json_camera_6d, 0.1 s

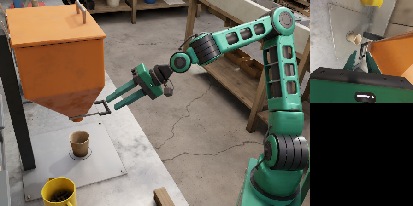R -145 -2 1098, -85 49 21, -49 -56 -67, 37. Camera 838, 6 -82 -57
{"arm": {"position": [-0.145, -0.002, 1.098], "rotation": [0.217, 0.670, -0.710, -0.487, -0.556, -0.674], "gripper": 0.037}}

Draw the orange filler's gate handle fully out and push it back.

{"arm": {"position": [-0.164, 0.009, 1.103], "rotation": [0.217, 0.671, -0.709, -0.487, -0.555, -0.674], "gripper": 0.036}}
